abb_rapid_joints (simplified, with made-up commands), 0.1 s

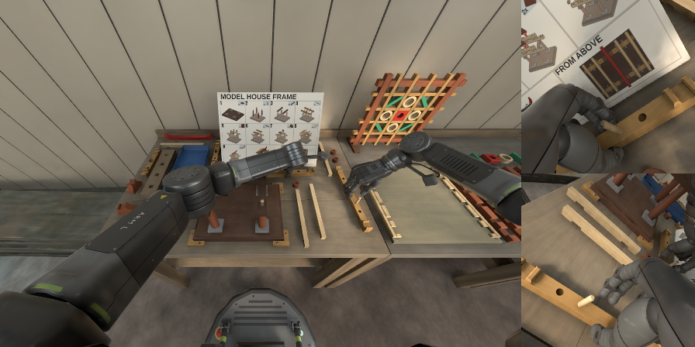R joints 75 61 -82 75 121 -76 -89, 467 -350 830, 0 0 -100, -7 100 0, 33, tips 15 23 124, 24 71 125, 6 71 125, -10 40 66, -21 39 60. L joints 74 -8 -86 53 34 -70 73, 596 -112 795, 0 -1 -100, -100 -6 0, 19, tips 15 -28 125, 24 -62 125, 6 -62 126, -10 -40 66, -21 -39 60. Torso joints 263. Base. Head 0 45. Camera 106 -3 1349, 66 0 -75, 0 -100 0
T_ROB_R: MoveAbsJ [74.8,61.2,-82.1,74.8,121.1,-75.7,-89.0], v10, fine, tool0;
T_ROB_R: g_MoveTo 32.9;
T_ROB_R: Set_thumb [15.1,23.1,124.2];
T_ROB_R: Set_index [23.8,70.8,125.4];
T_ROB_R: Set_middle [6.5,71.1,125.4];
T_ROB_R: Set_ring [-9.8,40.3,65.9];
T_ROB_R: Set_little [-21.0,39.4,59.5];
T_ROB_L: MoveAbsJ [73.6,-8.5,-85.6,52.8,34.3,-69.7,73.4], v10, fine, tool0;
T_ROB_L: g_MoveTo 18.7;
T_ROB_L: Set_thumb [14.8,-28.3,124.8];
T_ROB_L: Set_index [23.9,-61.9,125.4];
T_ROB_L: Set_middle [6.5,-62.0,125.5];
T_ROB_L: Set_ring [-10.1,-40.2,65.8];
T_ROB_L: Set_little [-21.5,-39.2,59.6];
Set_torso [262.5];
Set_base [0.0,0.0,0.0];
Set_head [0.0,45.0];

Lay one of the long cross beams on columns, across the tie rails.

T_ROB_R: Set_thumb [15.2,23.2,124.2];
T_ROB_R: Set_index [23.8,71.1,125.4];
T_ROB_R: Set_ring [-9.9,40.2,65.5];
T_ROB_R: Set_little [-21.6,39.4,59.7];
T_ROB_L: MoveAbsJ [73.5,-8.5,-85.7,52.7,34.2,-69.6,73.5], v20, fine, tool0;
T_ROB_L: g_MoveTo 2.7;
T_ROB_L: Set_thumb [16.8,-48.7,118.3];
T_ROB_L: Set_index [22.9,-55.5,122.9];
T_ROB_L: Set_middle [5.5,-55.0,122.2];
T_ROB_L: Set_ring [-10.1,-40.2,63.2];
T_ROB_L: Set_little [-21.0,-39.1,56.7];
Set_base [0.1,0.0,0.0];
Set_head [0.0,44.9];
